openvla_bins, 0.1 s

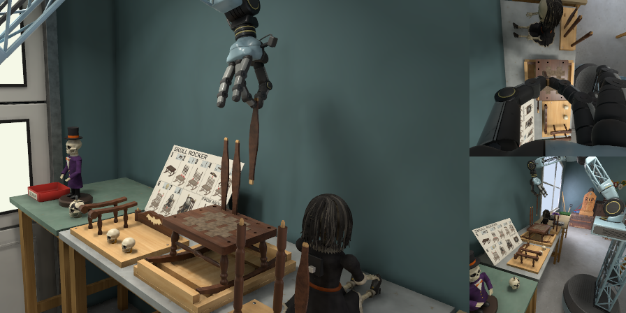R 55 -154 1189, 13 99 -11, -73 2 -68, 0, tips 0 -13 174, 30 99 175, 0 9 177, -30 98 175. Camera 589, 4 -98 -21

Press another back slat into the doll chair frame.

125 143 139 127 128 128 0 128 128 128 128 128 128 128 128 128 128 128 128
